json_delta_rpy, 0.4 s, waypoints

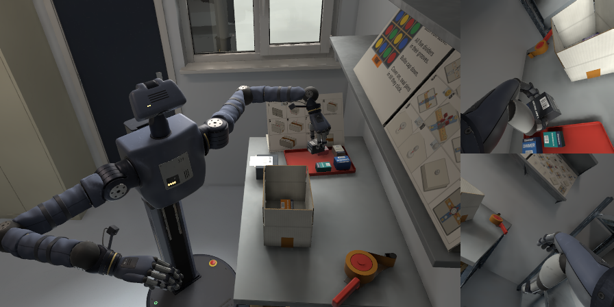R 479 -262 286, 35 35 -87, 62 61 50, 88, tips 15 -5 124, 21 99 125, 4 99 125, -13 99 122, -28 99 105. L 257 646 219, 0 0 -100, -94 35 0, 42, tips 15 -18 124, 24 -75 125, 7 -75 125, -10 -41 57, -22 -41 51. Base. Camera 1069 -416 1095, -67 47 -57, 62 78 -8

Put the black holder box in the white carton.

{"right": {"position": {"x": -0.1, "y": -0.3, "z": 0.0}, "rotation": {"roll": 0.1, "pitch": 0.0, "yaw": 0.0}, "thumb": {"thumb_x": 0.7, "thumb_y": 0.4, "thumb_z": -0.5}, "index": {"index_x": 0.1, "index_y": 0.4, "index_z": -0.2}, "middle": {"middle_x": 0.4, "middle_y": 0.0, "middle_z": 0.0}, "ring": {"ring_x": 0.2, "ring_y": -0.4, "ring_z": 0.1}, "little": {"little_x": 0.1, "little_y": 0.1, "little_z": 0.1}}, "left": {"position": {"x": 47.7, "y": -92.9, "z": 52.3}, "rotation": {"roll": -0.3, "pitch": 0.0, "yaw": -7.4}, "grip": 0.29, "thumb": {"thumb_x": 1.2, "thumb_y": -20.0, "thumb_z": -4.0}, "index": {"index_x": -1.1, "index_y": 11.2, "index_z": -2.1}, "middle": {"middle_x": -0.3, "middle_y": 10.3, "middle_z": -2.8}, "ring": {"ring_x": 0.0, "ring_y": -0.8, "ring_z": -0.8}, "little": {"little_x": 0.6, "little_y": 0.5, "little_z": 0.2}}}
